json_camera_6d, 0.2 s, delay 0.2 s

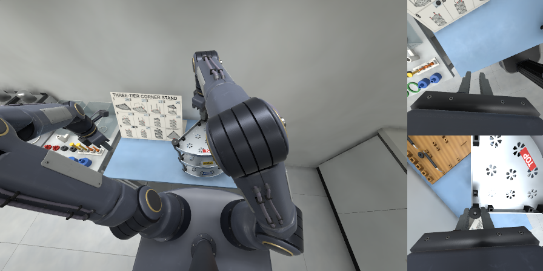R 7 -93 596, 0 55 83, -56 69 -46, 26. L -446 51 629, 0 55 84, 82 48 -31, 20. Base. Camera 785, 0 -55 -84
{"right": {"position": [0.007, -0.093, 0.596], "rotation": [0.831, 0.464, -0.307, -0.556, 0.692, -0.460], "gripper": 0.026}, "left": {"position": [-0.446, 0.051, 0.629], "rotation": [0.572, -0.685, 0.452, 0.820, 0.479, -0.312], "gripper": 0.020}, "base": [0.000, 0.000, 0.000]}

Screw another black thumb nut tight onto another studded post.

{"right": {"position": [0.006, -0.093, 0.597], "rotation": [0.825, 0.471, -0.313, -0.565, 0.687, -0.457], "gripper": 0.041}, "left": {"position": [-0.446, 0.051, 0.630], "rotation": [0.574, -0.684, 0.450, 0.819, 0.481, -0.313], "gripper": 0.020}, "base": [0.000, 0.000, 0.000]}
